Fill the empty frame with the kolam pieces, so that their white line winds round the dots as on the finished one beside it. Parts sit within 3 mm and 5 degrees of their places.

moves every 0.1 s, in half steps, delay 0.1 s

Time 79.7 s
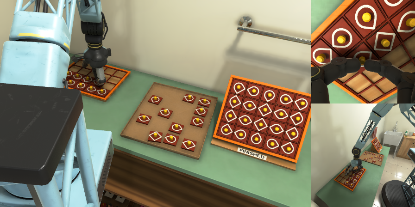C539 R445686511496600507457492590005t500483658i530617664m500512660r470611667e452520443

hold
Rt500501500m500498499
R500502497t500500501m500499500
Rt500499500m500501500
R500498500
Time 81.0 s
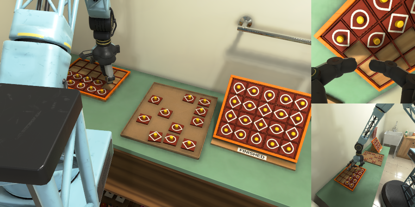C539 R458679506498600508458492590021t500477658i530622660m500521660r470623658e458513438

R623500451502506496500i500505496
R624500450502506496500
R626500451502506496500i500503497
R623500451501506494500
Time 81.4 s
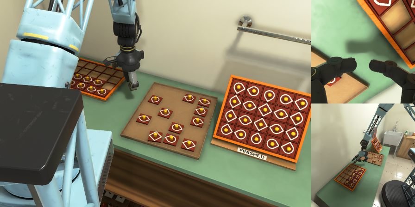C539 R485679495501599510462491592021t500476658i530625657m500521660r470624657e472510433

R624500452501506494500
R623500451502506496500
R624500450502506496500
R624500450502506496500
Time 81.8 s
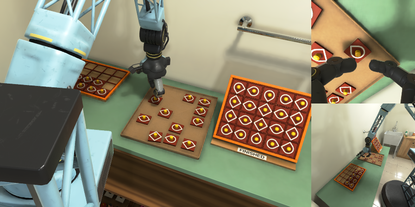C539 R512679485505599511466491594021t500476658i530625657m500521660r470624657e487508427

R623500451501506494500
R623500451501506494500
R615502454502506496500
R606506459502506496500
